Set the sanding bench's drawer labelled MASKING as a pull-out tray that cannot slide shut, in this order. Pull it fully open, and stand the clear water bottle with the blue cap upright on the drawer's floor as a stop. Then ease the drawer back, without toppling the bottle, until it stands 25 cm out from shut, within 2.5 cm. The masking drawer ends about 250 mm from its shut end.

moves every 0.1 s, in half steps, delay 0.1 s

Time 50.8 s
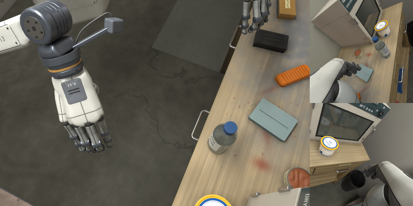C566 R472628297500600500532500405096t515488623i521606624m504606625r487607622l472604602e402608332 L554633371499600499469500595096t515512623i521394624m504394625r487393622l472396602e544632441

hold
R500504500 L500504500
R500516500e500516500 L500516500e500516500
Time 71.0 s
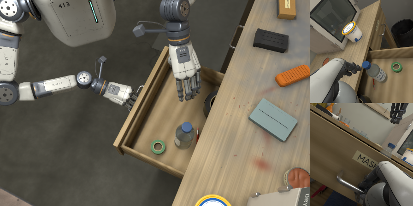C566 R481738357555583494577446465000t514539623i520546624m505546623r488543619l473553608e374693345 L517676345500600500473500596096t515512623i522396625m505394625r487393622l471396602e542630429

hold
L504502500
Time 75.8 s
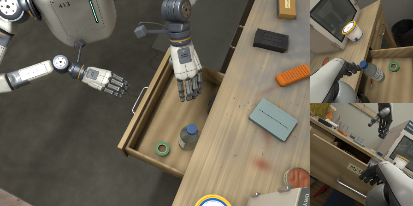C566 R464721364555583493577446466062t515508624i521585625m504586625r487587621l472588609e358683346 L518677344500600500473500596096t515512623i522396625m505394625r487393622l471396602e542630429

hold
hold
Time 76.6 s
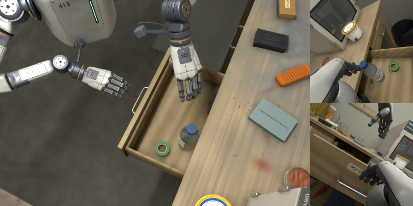C566 R464721364555583493577446466062t515508624i521585625m504586625r487587621l472588609e358683346 L518677344500600500473500596096t515512623i522396625m505394625r487393622l471396602e542630429

done
